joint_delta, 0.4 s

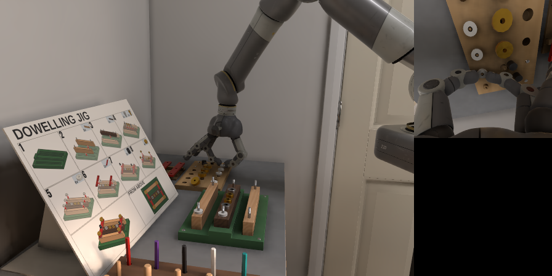R joints 27 46 -27 99 19 47 -43, 461 -422 887, 4 -3 -100, 78 -62 5, 11, tips 0 -19 158, 30 123 158, 0 15 160, -30 123 158. Torso joints 798. Base. Camera 743 673 1243, -20 -95 -23, -98 20 2

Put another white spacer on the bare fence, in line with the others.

R491479490504482519504497t500502499i500490508m500498499r500491507 B500500500
